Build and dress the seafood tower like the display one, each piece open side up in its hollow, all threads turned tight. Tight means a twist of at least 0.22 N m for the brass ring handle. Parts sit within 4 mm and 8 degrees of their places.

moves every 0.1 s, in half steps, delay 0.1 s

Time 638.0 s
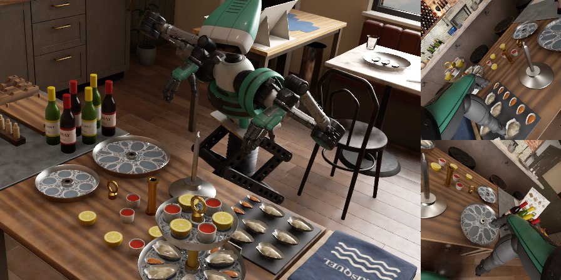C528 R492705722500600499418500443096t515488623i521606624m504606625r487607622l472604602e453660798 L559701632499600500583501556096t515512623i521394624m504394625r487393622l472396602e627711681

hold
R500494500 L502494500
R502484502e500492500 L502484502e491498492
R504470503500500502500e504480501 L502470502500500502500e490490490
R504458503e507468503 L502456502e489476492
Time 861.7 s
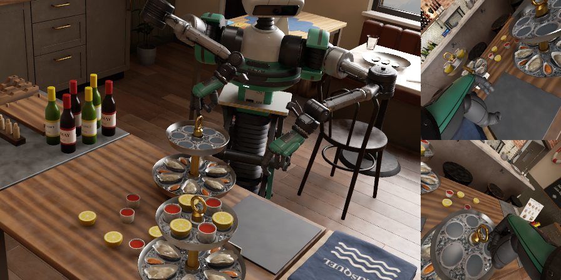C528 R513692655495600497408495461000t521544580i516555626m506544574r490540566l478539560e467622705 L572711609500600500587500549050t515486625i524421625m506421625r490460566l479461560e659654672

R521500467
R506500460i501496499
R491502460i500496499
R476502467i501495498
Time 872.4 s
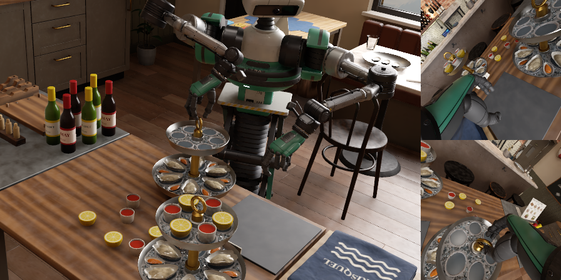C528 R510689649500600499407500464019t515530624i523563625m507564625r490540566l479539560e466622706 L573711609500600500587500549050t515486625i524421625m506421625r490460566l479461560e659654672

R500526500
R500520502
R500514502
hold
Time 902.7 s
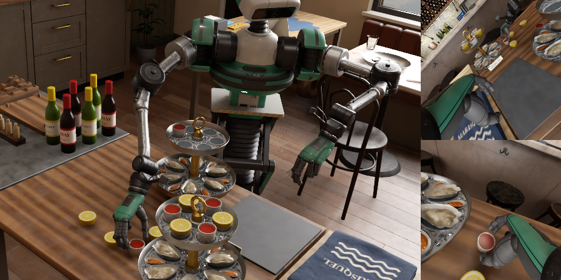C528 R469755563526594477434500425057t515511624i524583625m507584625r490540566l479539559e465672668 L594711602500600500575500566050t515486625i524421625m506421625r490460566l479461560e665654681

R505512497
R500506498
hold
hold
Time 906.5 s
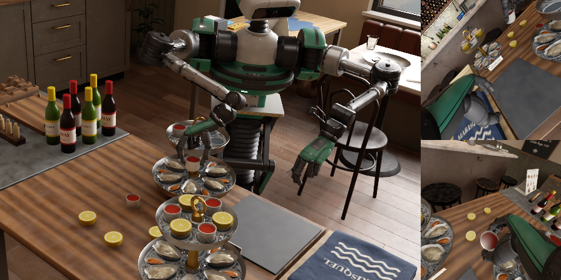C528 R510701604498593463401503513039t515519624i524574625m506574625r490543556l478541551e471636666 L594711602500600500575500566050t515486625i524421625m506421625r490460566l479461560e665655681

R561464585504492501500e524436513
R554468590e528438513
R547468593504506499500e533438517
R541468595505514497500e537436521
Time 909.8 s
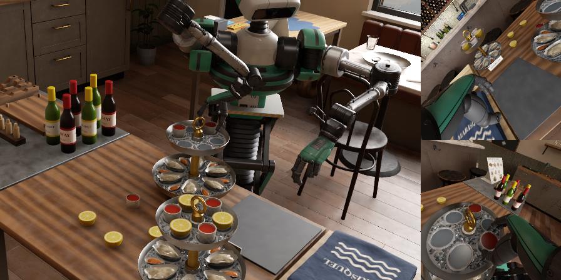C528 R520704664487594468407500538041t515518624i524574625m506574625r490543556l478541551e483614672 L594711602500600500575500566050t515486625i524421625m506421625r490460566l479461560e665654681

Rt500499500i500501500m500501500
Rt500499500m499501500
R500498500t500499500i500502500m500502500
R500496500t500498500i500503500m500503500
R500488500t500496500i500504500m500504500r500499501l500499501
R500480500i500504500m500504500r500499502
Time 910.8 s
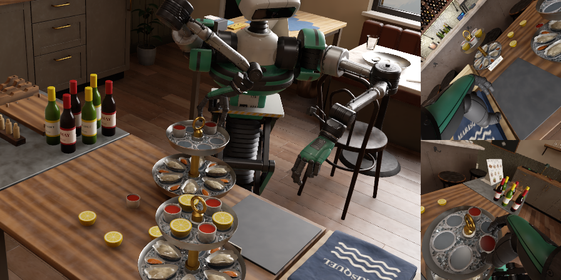C528 R521698664488594468407501538052t515513624i524580625m506580625r490541561l478540555e481611675 L594711602500600500575500566050t515486625i524421625m506421625r490460566l479461560e665654681

Rr500499503l501499504
R500496500l500500502
Rr500500502l500500501
Rr500501502
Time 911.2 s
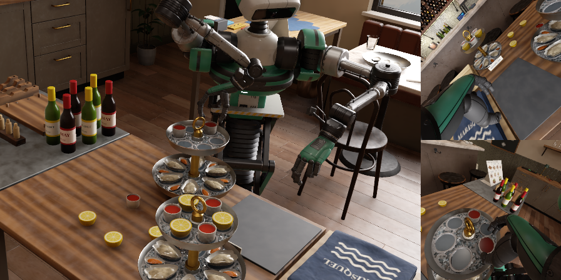C528 R521696664487594468407500538052t515513624i524580625m506580625r490540565l479539559e481610676 L594711602500600500575500566050t515486625i524421625m506421625r490460566l479461560e666654681

hold
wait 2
R487490485502504500500t500497500i500503500m500503500
R472478466504508499500
R457466447508510500500
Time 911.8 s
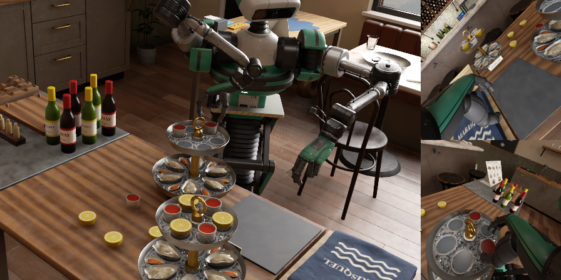C528 R517693659487595471409500541057t515511624i524583625m506583625r490540566l479539559e477611677 L595711602500600500575500566050t515486625i524421625m506421625r490460566l479461560e666654681

R445460435510514500500
R434466428511520498500
R426480427509524496500
R419500432510528492500e457524510
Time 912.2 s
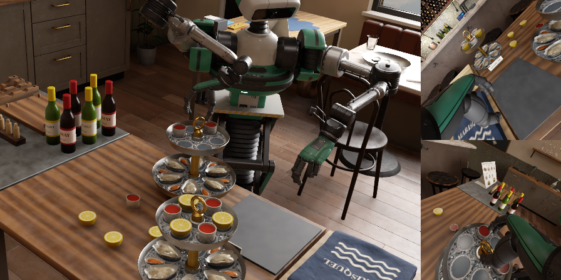C528 R504687646486597479415499552057t515511624i524583625m506583625r490540566l479539559e466614681 L594711602500600500575500566050t515486625i524421625m506421625r490460566l479461560e666654681

R414518437510530490500
R417538445508526489500
R420556450506520489500
R427570457506514489500
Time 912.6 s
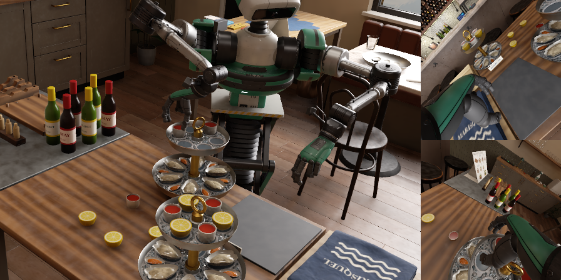C528 R487694634492599489426501567057t515511624i524583625m506583625r490540566l479539559e458622681 L594711602500600500575500566050t515486625i524421625m506421625r490460566l479461560e666654681

R432578463506508491500
R439582466503504493500
R443586469503504493500e487554485
R448592474503506494500e487566483
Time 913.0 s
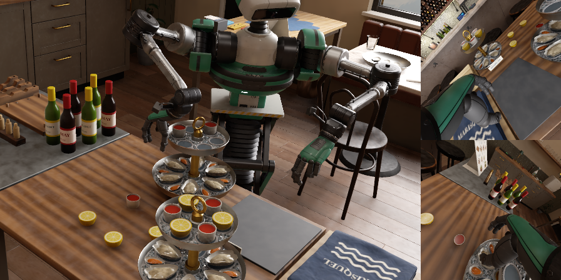C528 R471713626498600494430503572057t515511624i524583625m506583625r490540566l479539559e454632679 L594711602500600500575500566050t515486625i524421625m506421625r490460566l479461560e666654681

R452596476503510494500e491572482
R459600482503514496500e502566478
R466602487504518499500e508572481
R475600491504518499500
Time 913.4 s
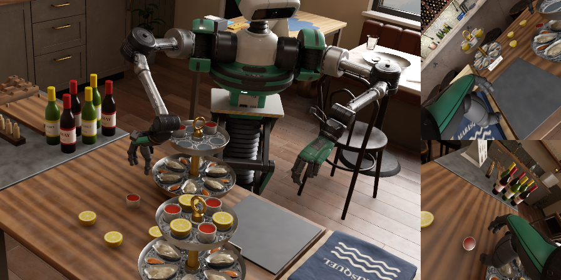C528 R463732622500600498438502578057t515511624i524583625m506583625r490540566l479539559e454648674 L594711602500600500575500566050t515486625i524421625m506421625r490460566l479461560e665654681

R479594494502516498500
R488576498500510500500
R496554499
R500528500498500500500
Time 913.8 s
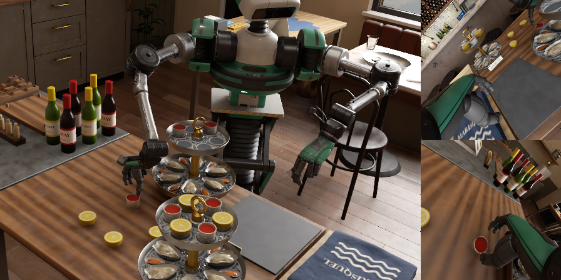C528 R460749622500600499444501583057t515511624i524583625m506583625r490540566l479539559e459658671 L594711602500600500575500566050t515486625i524421625m506421625r490460566l479461560e665654681

hold
hold
hold
hold
hold
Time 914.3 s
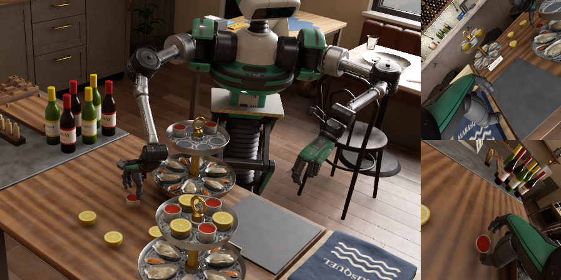C528 R460750621501600499444501583057t515511624i524583625m506583625r490540566l479539559e459658671 L594711602500600500575500566050t515486625i524421625m506421625r490460566l479461560e665654681

hold
R500506500
R502512498
R502520498
R500524498
R500524500
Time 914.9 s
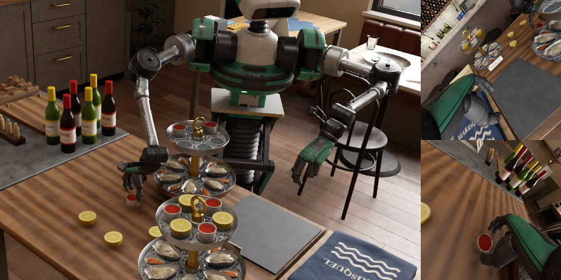C528 R460754621501600499444501583057t515511624i524583625m506583625r490540566l479539559e460661670 L594711602500600500575500566050t515486625i524421625m506421625r490460566l479461560e665654681

R502524500
R500518500
R500514500
hold
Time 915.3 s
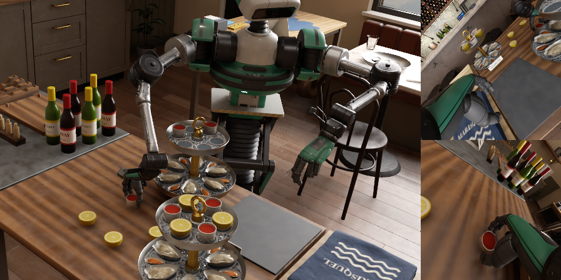C528 R460758621501600499444501583057t515511624i524583625m506583625r490540566l479539559e462664669 L594711602500600500575500566050t515486625i524421625m506421625r490460566l479461560e665654681

hold
hold
Rt500506500i500495500m500495500
hold
Ri500495500m500495500
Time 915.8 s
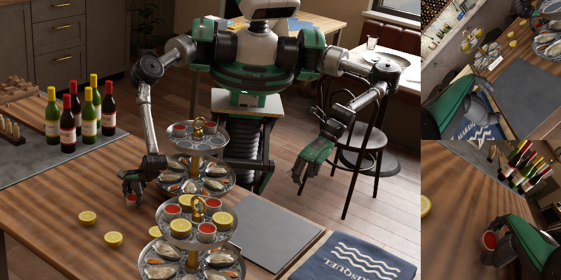C528 R460758621501600499444501583052t515513624i524580625m506581625r490540566l479539559e462664669 L594711602500600500575500566050t515486625i524421625m506421625r490460566l479461560e665654681

Rt500504500i500495500m500495500
Rt500504500i500495500m500495500
Ri500495500m500495500
Rt500499500i500498500m501500500
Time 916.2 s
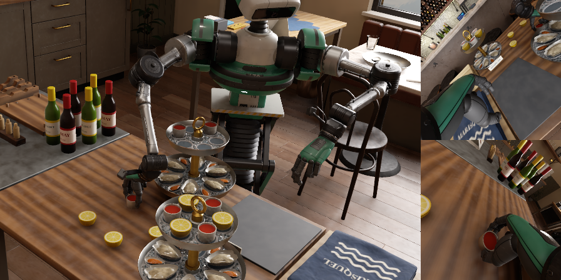C528 R460758621501600499444501583042t515518624i524574625m506575625r490540566l479539559e462664669 L594711602500600500575500566050t515486625i524421625m506421625r490460566l479461560e665654681

Rt500504500m500499500
Rt501509499i499498500m500497499r500500498l500500498
Rt501513498i499496499m500495498r500500497l501500497
Rt501511498i499495499
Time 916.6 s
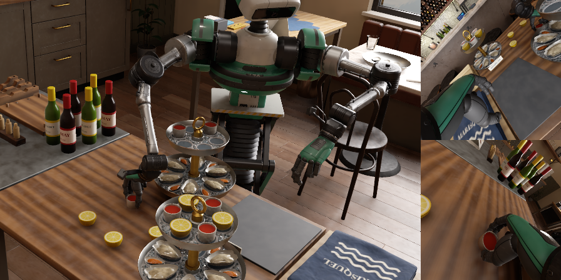C528 R460758621501600499444501583040t515519625i524574626m506575625r490540565l479539558e462664669 L594711602500600500575500566050t515486625i524421625m506421625r490460566l479461560e665654681

Rt500512498i500493499m500493499r500500497l501501497
Rt500511498m500493499r500500497
Rl500500498
Rr499500497l500500498
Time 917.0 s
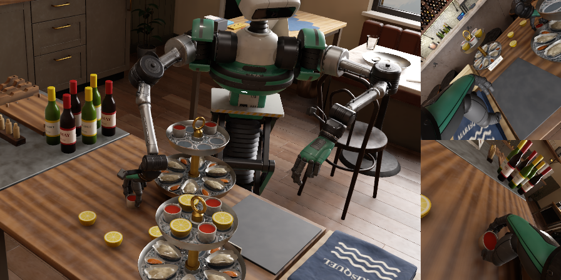C528 R460758621501600499444501583039t515519624i524573625m506574625r491540561l479540555e462664669 L594711602500600500575500566050t515486625i524421625m506421625r490460566l479461560e665654681

R500488500
R500466500500502500500t501512498r500501497l500501498
R504440501500510500500
R511418504500522500500
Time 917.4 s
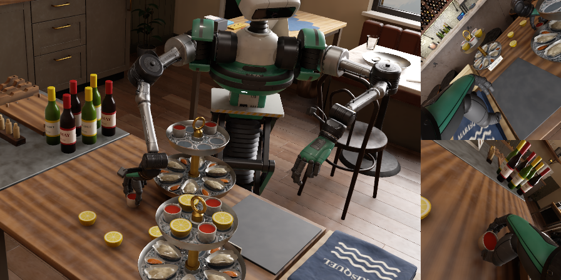C528 R461754621501600499445501584039t515519624i524573625m506574625r490540558l479540553e460660670 L594711602500600500575500566050t515486625i524421625m506421625r490460566l479461560e665654681

R519404506500532500500i499494499r499501499l500501499
R521398506502538500500
R524396505502542500500
R524396505502544500500r500501499
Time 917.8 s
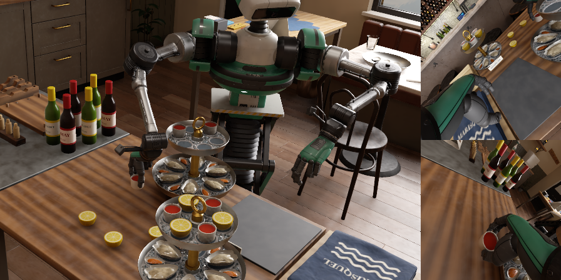C528 R464733622500600499467501594039t515519624i524573625m506574625r490541557l478542551e456652673 L594711602500600500575500566050t515486625i524421625m506421625r490460566l479461560e665654681

R524396505500546500500
R524396505500546500500
R527398507502546500500
R535402509502546500500
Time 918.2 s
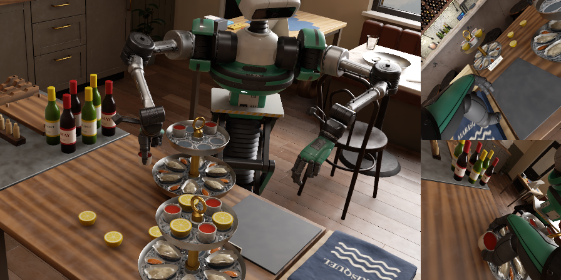C528 R470711623500600499500501600039t515519624i524573625m506574625r490542556l478542551e453645676 L594711602500600500575500566050t515486625i524421625m506421625r490460566l479461560e665654681

R549412511500550500500
R564426516500554500500e491470515
R581448522500552500500
R595474524500550500500
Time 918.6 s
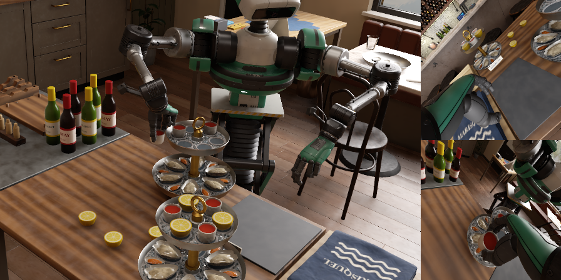C528 R481693626500600499537501593039t515519624i524573625m506574625r490542556l478542551e450639680 L594711602500600500575500566050t515486625i524421625m506421625r490460566l479461560e665654681

R603490526500548498500
R605498526500546498500
R601502525498544498500
R595508524498542498500
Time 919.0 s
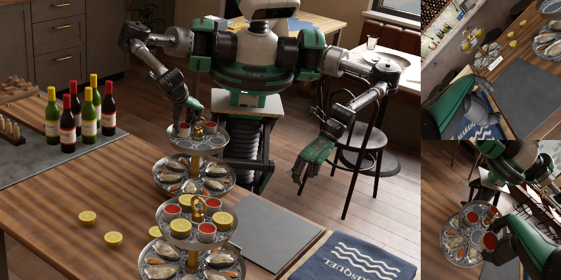C528 R503691631500600499566501575039t515519624i524573625m506574625r490542556l478542551e449638682 L594711602500600500575500566050t515486625i524421625m506421625r490460566l479461560e665654681

R574520520498532498500
R539534511498516498500e500500500
R514534503500506498500e500504498
R502518498
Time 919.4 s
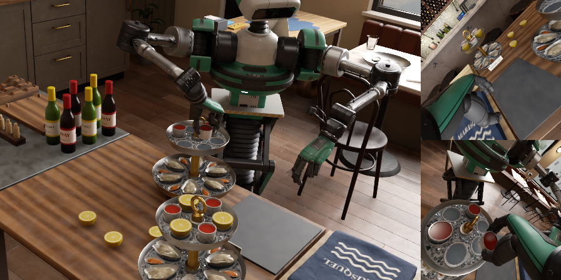C528 R516696635500600499579500561039t515519624i524573625m506574625r490542556l478542551e449638682 L594711602500600500575500566050t515486625i524421625m506421625r490460566l479461560e665654681

hold
R500502502498500500500
hold
hold
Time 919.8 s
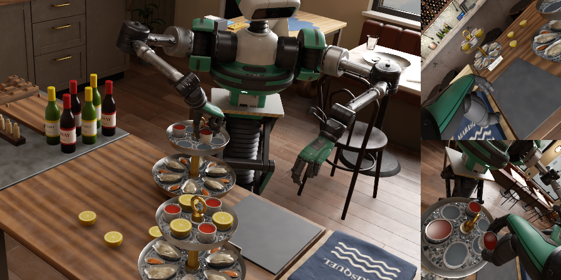C528 R516697635501600499579500561039t515519624i524573625m506574625r490542556l478542551e448639682 L594711602500600500575500566050t515486625i524421625m506421625r490460566l479461560e665654681

hold
hold
R500504498
R500508498
R500514500
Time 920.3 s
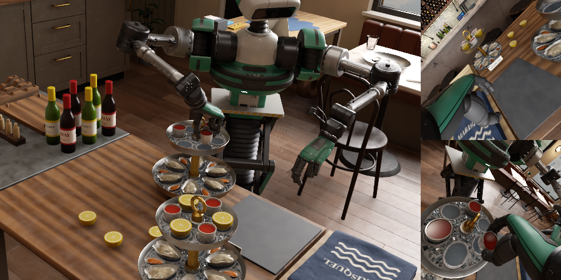C528 R516698634501600499579500561039t515519624i524573625m506574625r490542556l478542551e449639682 L594711602500600500575500566050t515486625i524421625m506421625r490460566l479461560e665654681

R500516500
R500518500
R500518498
R502516500
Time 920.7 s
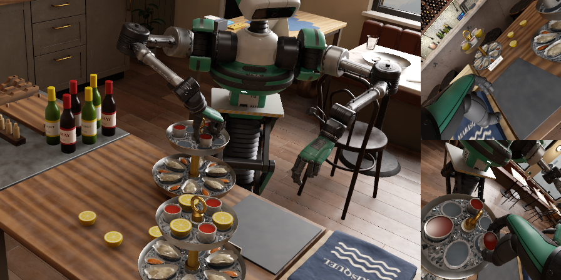C528 R516702634500600499579500561039t515519624i524573625m506574625r490542556l478542551e449641681 L594711602500600500575500566050t515486625i524421625m506421625r490460566l479461560e665654681

R502510500
R500504500
hold
hold
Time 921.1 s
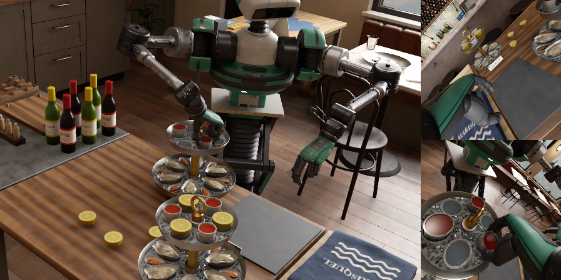C528 R516704634500600499579500561039t515519624i524573625m506574625r490542556l478542551e449641681 L594711602500600500575500566050t515486625i524421625m506421625r490460566l479461560e665654681

Rt501506499i499497499m500497499
R500498502t501500500i500500501m500499500
Rt500499500i500501500m500501500
R500498500t500499500i500502500m500502500
R500498500t499498500i500502500m500503500
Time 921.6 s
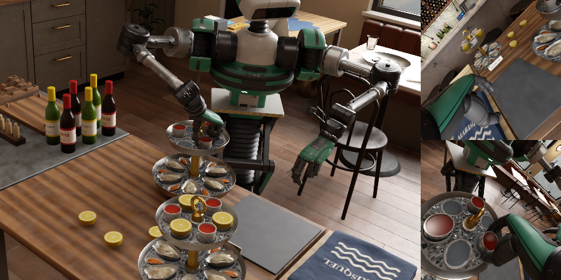C528 R516703634500600499579500561043t516517624i524575626m506575626r490542556l478542551e449641681 L594711602500600500575500566050t515486625i524421625m506421625r490460566l479461560e665654681

R502496500t500498500i500503500m500503500
R500488500t500496500i500505500m500505500r500500503l500499501
R500480500t500497500m500503500r500499504l501497503
R500472500r500497505l501498505
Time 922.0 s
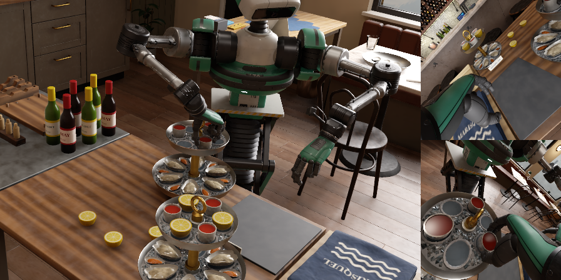C528 R516702634501600499579500561050t515514624i524579626m506580626r490542558l478541552e449640681 L594711602500600500575500566050t515486625i524421625m506421625r490460566l479461560e665654681

R500470500r500499505l500499503
R500472500r500500504l500500502
R500478500r500501503l500500502
R500488500r500500502
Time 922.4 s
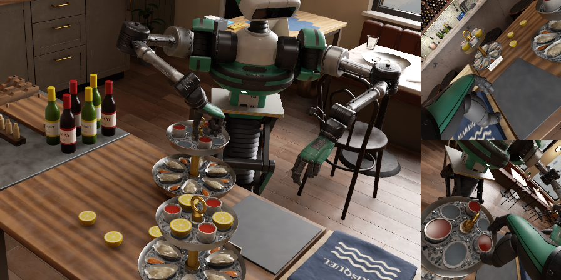C528 R516696634501600499579500561052t515513624i524580626m506580626r490540564l478539556e449639682 L594711602500600500575500566050t515486625i524421625m506421625r490460566l479461560e665654681

Rr500500502l501500502
hold
Rl500500502
Rl500500501
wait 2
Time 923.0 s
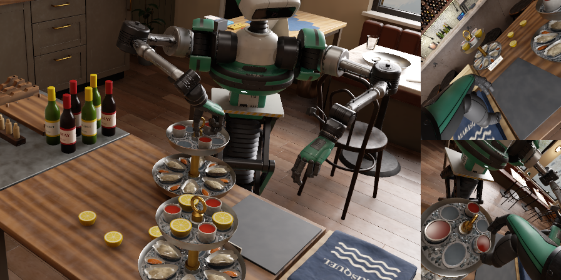C528 R516695634501600499579500561052t515513624i524580626m506580626r490541566l479539559e449639682 L594711602500600500575500566050t515486625i524421625m506421625r490460566l479461560e665654681

R499496482501490506500t500495500i500505500m500506500
R497492461500478512500t500493500i500507500m500507500
R490492445497464516500
R477494441495454515500
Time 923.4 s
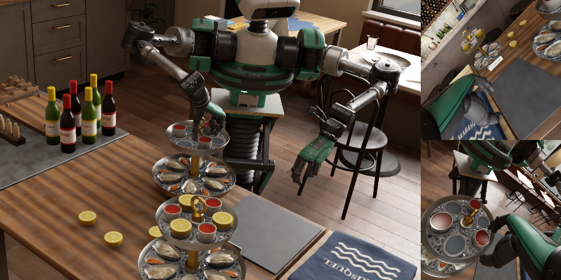C528 R514694627494600498569506572064t515507625i524586626m506586626r490541566l479539559e457637675 L594711602500600500575500566050t515486625i524421625m506421625r490460566l479461560e665654681

R461496448495448513500t500499500e558488462
R447498459498444512500e546494472
R437500466498442508500e530502483
R432504471499442506500e518502489
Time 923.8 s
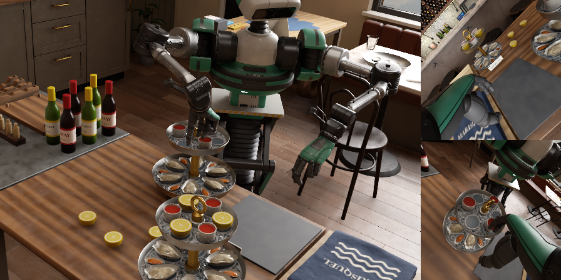C528 R504694617488599492535512593066t515506624i524587626m506587626r490541566l479539559e466637668 L594711602500600500575500566050t515486625i524421625m506421625r490460566l479461560e665654681

R430504472497442507500
R430506474497442507500
R430508474497442506500
R428506474497442506500
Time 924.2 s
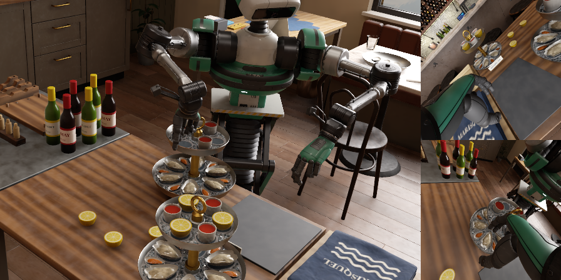C528 R488695610490598484487515598066t515506624i524587626m506587626r490541566l479539559e467637668 L594711602500600500575500566050t515486625i524421625m506421625r490460566l479461560e665654681

R428508472497444506500
R431510468497444506500
R432514461495442505500
R435518455495442505500
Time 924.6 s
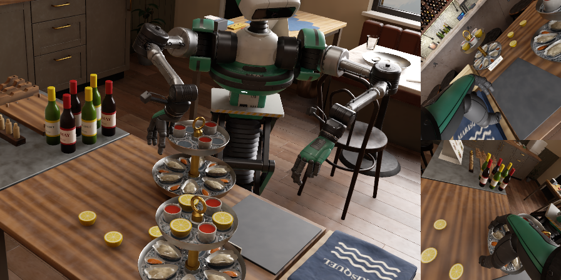C528 R475697604493597478453516587066t515506624i524587626m506587626r490541566l479539559e464637670 L594711602500600500575500566050t515486625i524421625m506421625r490460566l479461560e665654681

R441526446495442503500
R445532438495442503500
R452542434495442505500
R457552435495442507500
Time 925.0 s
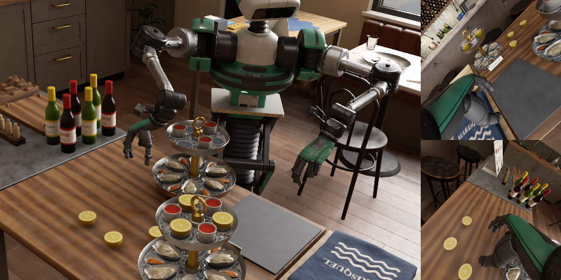C528 R463705590501597474418516555066t515506624i524587626m506587626r490541566l479539559e464640669 L594711602500600500575500566050t515486625i524421625m506421625r490460566l479461560e665654681

R464562444495442507500
R468570453492442509500
R470580464492442511500
R475588471492444511500e471548515
